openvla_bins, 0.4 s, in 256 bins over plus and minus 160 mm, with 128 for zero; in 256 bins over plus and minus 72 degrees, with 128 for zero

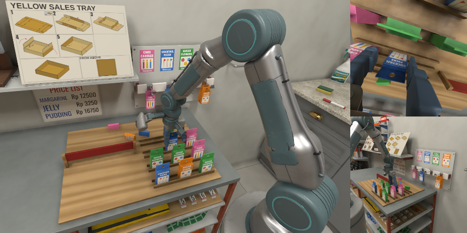R -34 120 907, -11 76 64, -93 14 -33, 68. Base. Camera 1507, 7 -82 -57

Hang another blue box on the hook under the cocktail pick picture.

128 129 129 128 128 128 193 128 128 128
